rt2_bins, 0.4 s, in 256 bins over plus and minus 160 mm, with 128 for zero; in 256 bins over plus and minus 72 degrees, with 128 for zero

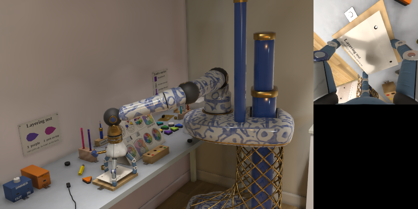R 409 502 28, 0 0 -100, 18 -98 0, 123, tips 0 -72 147, 61 34 146, -59 32 147. Base. Camera -142 1603 644, 30 -92 -26, -95 -30 -6

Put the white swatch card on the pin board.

0 130 128 129 128 128 128 61 128 128 128 128 128 128 128 128 128 128 128 128
